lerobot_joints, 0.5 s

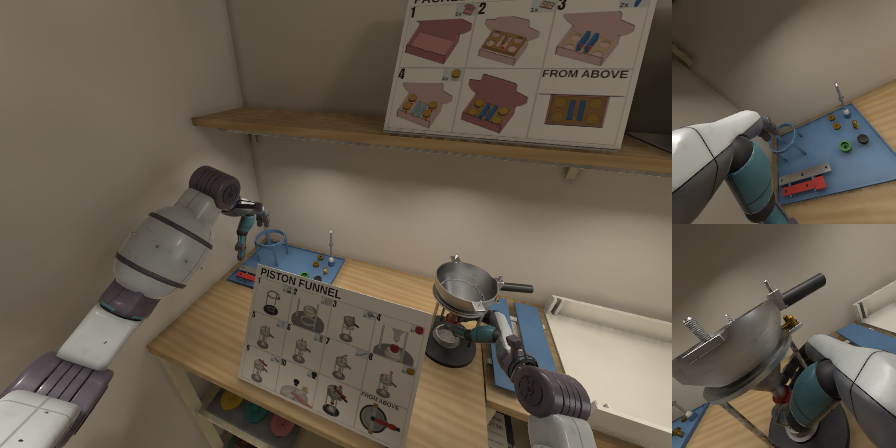R joints 5 11 11 118 31 -49 54, 643 -265 98, 56 68 -47, 77 -63 0, 31, tips 22 32 153, 30 85 155, 6 82 154. L joints 52 36 -21 97 33 -89 18, 780 331 228, 0 7 -100, -100 3 1, 119, tips 22 30 142, 30 -146 143, 5 -146 144. Torso joints 553. Base. Camera 138 9 696, 85 9 -52, 10 -99 0
{"right_j1.pos": 5.0, "right_j2.pos": 10.6, "right_j3.pos": 11.0, "right_j4.pos": 118.0, "right_j5.pos": 31.2, "right_j6.pos": -48.5, "right_j7.pos": 53.6, "right_grip.pos": 26, "right_thumb_x.pos": 21.5, "right_thumb_y.pos": 31.6, "right_thumb_z.pos": 153.3, "right_index_x.pos": 29.6, "right_index_y.pos": 84.9, "right_index_z.pos": 154.6, "right_middle_x.pos": 6.1, "right_middle_y.pos": 81.9, "right_middle_z.pos": 154.5, "left_j1.pos": 52.4, "left_j2.pos": 36.0, "left_j3.pos": -21.3, "left_j4.pos": 97.1, "left_j5.pos": 33.5, "left_j6.pos": -89.1, "left_j7.pos": 17.8, "left_grip.pos": 100, "left_thumb_x.pos": 21.6, "left_thumb_y.pos": 30.4, "left_thumb_z.pos": 141.8, "left_index_x.pos": 29.8, "left_index_y.pos": -146.1, "left_index_z.pos": 143.0, "left_middle_x.pos": 5.3, "left_middle_y.pos": -146.1, "left_middle_z.pos": 144.4, "t1.pos": 553.1, "forward.pos": 0.0, "left.pos": 0.0, "turn_left.pos": 0.0}

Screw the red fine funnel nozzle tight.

{"right_j1.pos": 6.3, "right_j2.pos": 15.5, "right_j3.pos": 11.0, "right_j4.pos": 114.5, "right_j5.pos": 44.1, "right_j6.pos": -49.4, "right_j7.pos": 45.5, "right_grip.pos": 11, "right_thumb_x.pos": 22.3, "right_thumb_y.pos": 42.5, "right_thumb_z.pos": 151.1, "right_index_x.pos": 29.7, "right_index_y.pos": 77.3, "right_index_z.pos": 153.5, "right_middle_x.pos": 6.1, "right_middle_y.pos": 79.0, "right_middle_z.pos": 153.1, "left_j1.pos": 52.4, "left_j2.pos": 35.9, "left_j3.pos": -21.4, "left_j4.pos": 97.0, "left_j5.pos": 33.3, "left_j6.pos": -89.1, "left_j7.pos": 17.8, "left_grip.pos": 100, "left_thumb_x.pos": 21.0, "left_thumb_y.pos": 30.1, "left_thumb_z.pos": 141.5, "left_index_x.pos": 29.8, "left_index_y.pos": -145.9, "left_index_z.pos": 143.1, "left_middle_x.pos": 5.3, "left_middle_y.pos": -146.0, "left_middle_z.pos": 144.4, "t1.pos": 553.3, "forward.pos": 0.0, "left.pos": 0.1, "turn_left.pos": 0.0}
